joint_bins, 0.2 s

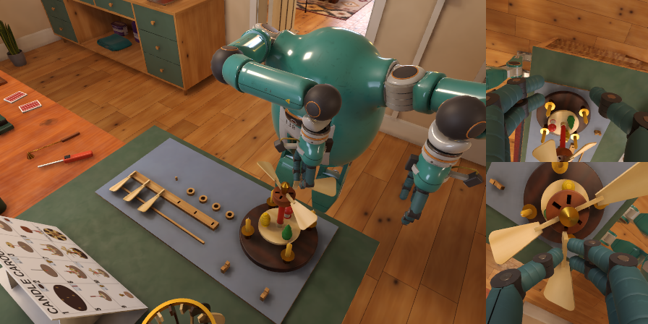R joints 117 14 -70 70 101 -99 -138, 416 128 263, -1 -5 -100, -77 -64 4, 3, tips 0 -12 145, 12 8 146, -12 9 147. L joints 92 96 -58 110 -69 102 49, 392 365 306, 0 0 -100, 99 17 0, 50, tips 0 34 145, 12 -33 147, -12 -33 147. Torso joints 467. Base. Camera 946 321 850, -59 -41 -69, -58 81 0

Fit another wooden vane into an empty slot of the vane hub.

127 129 128 129 127 129 128 0 128 128 128 128 128 128 128 128 128 128 127 128 128 128 128 128 102 128 128 128 128 128 128 128 128 128 128 128 128 128
